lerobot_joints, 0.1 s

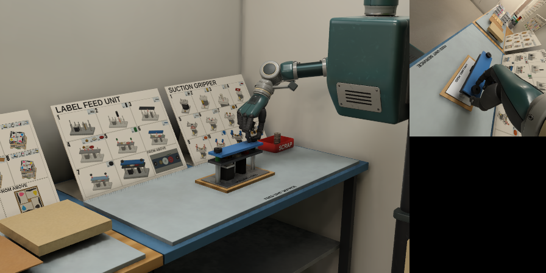R joints 66 51 -77 81 110 -66 -71, 544 -178 133, 1 0 -100, -2 100 0, 19, tips 15 23 124, 15 70 125, 6 43 74, -10 40 66, -22 39 59. Torso joints 769. Base. Camera -529 1175 597, 67 -70 -26, -72 -69 0
{"j1.pos": 65.8, "j2.pos": 51.1, "j3.pos": -76.7, "j4.pos": 81.5, "j5.pos": 110.4, "j6.pos": -66.2, "j7.pos": -71.3, "grip.pos": 20, "thumb_x.pos": 15.0, "thumb_y.pos": 22.8, "thumb_z.pos": 124.0, "index_x.pos": 15.4, "index_y.pos": 70.5, "index_z.pos": 125.3, "middle_x.pos": 6.2, "middle_y.pos": 43.0, "middle_z.pos": 74.0, "ring_x.pos": -10.0, "ring_y.pos": 40.4, "ring_z.pos": 65.6, "little_x.pos": -21.6, "little_y.pos": 39.5, "little_z.pos": 59.2, "t1.pos": 768.7, "forward.pos": 0.0, "left.pos": 0.0, "turn_left.pos": 0.0}

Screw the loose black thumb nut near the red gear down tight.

{"j1.pos": 69.0, "j2.pos": 41.9, "j3.pos": -77.9, "j4.pos": 68.5, "j5.pos": 113.1, "j6.pos": -85.4, "j7.pos": -97.9, "grip.pos": 13, "thumb_x.pos": 15.0, "thumb_y.pos": 26.8, "thumb_z.pos": 124.0, "index_x.pos": 15.3, "index_y.pos": 65.4, "index_z.pos": 125.3, "middle_x.pos": 6.1, "middle_y.pos": 43.0, "middle_z.pos": 73.6, "ring_x.pos": -10.0, "ring_y.pos": 40.4, "ring_z.pos": 65.9, "little_x.pos": -21.6, "little_y.pos": 39.5, "little_z.pos": 59.1, "t1.pos": 768.6, "forward.pos": 0.1, "left.pos": 0.0, "turn_left.pos": 0.0}
